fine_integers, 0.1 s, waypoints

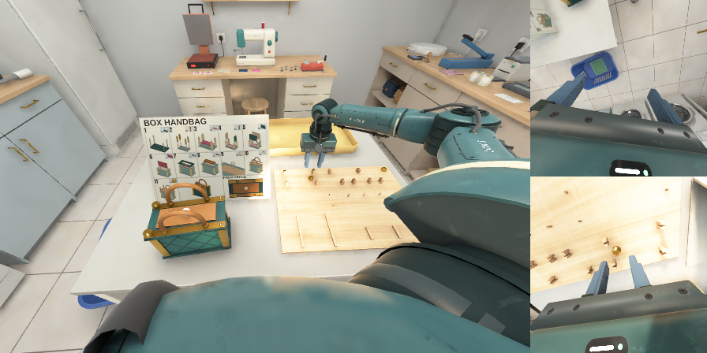R 476 -455 96, -1 -1 -100, 51 86 -1, 36. L 475 377 426, 0 0 -100, -61 79 -1, 110. Base. Head -29 46. Camera 100 -39 576, 61 -34 -72, -49 -87 0
47593,-45479,9636,-8258,-30264,148,3633,47542,37682,42609,-10177,29695,-72,11000,0,0,0,-5096,8013

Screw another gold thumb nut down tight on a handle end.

47685,-46386,6493,-7217,-30609,149,3633,47567,37698,42580,-10009,29740,-26,11000,15,5,3,-5078,8010
